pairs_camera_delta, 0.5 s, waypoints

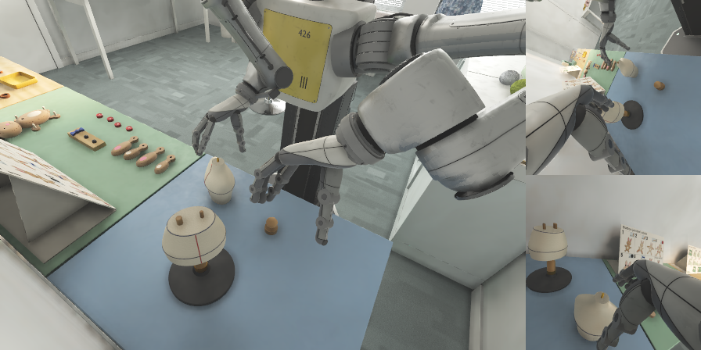R -110 -69 729, -10 92 37, -91 6 -40, 104, tips 9 -10 133, 25 112 135, 7 113 135, -11 113 131. L 48 60 425, -24 90 36, 68 43 -59, 104, tips 9 9 133, 25 -112 135, 7 -112 135, -11 -112 131. Base. Camera 602, 5 -73 -68

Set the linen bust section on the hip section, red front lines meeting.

R: position x=-6 y=+51 z=+20 grip=-6 thumb thumb_x=+0 thumb_y=+1 thumb_z=+1 index index_x=+0 index_y=-2 index_z=+0 middle middle_x=+0 middle_y=-2 middle_z=+0 ring ring_x=+0 ring_y=-2 ring_z=+0 | L: position x=+0 y=+0 z=+0 thumb thumb_x=+0 thumb_y=+0 thumb_z=+0 index index_x=+0 index_y=+0 index_z=+0 middle middle_x=+0 middle_y=+0 middle_z=+0 ring ring_x=+0 ring_y=+0 ring_z=+0 | base forward=+0 left=+0 turn_left=+0.0
